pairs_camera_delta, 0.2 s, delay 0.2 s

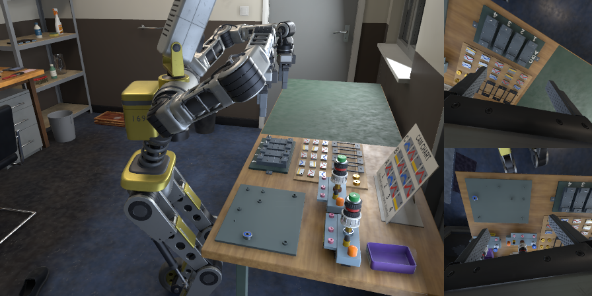R 123 -131 1112, 1 90 43, 3 -43 90, 110. L 252 -274 1472, 1 90 43, 3 -43 90, 110. Base. Camera 703, -2 -90 -43

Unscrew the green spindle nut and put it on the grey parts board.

R: position x=+0 y=+0 z=+0 rotation rx=-0.1 ry=+0.0 rz=+0.0 | L: position x=-1 y=-1 z=+1 rotation rx=-0.1 ry=+0.1 rz=-0.1 | base forward=+0 left=+0 turn_left=-10.6
